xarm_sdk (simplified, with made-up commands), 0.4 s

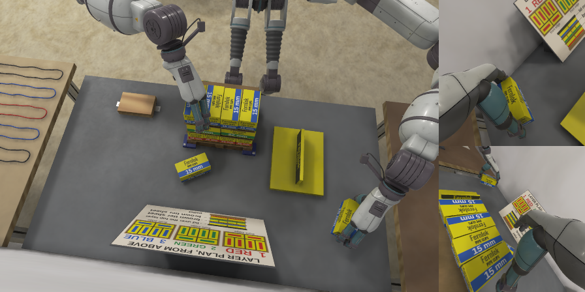R 637 -239 274, 4 -7 -100, 87 49 0, 119, tips 21 -23 147, 30 139 148, 6 140 149. L 924 275 123, 1 1 -100, -91 41 -1, 117, tips 22 10 152, 30 -130 152, 6 -125 155. Camera 1075 -135 1037, -38 -2 -93, -6 100 1
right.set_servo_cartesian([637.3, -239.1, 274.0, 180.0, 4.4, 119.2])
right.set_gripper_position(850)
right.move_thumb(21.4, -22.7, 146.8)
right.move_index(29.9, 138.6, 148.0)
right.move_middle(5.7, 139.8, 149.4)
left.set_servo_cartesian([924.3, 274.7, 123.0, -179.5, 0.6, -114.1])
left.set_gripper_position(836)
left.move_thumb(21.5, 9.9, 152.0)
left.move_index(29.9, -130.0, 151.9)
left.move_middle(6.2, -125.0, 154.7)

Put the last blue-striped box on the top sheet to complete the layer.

right.set_servo_cartesian([662.1, -239.3, 255.8, 179.9, 6.3, 137.6])
right.move_thumb(21.5, -22.7, 146.8)
right.move_index(30.0, 138.5, 148.0)
right.move_middle(5.7, 139.7, 149.5)
left.set_servo_cartesian([851.0, 214.5, 176.5, -179.9, -0.1, -125.8])
left.set_gripper_position(730)
left.move_thumb(20.5, -14.3, 154.9)
left.move_index(29.6, -111.7, 156.2)
left.move_middle(5.8, -110.7, 155.4)
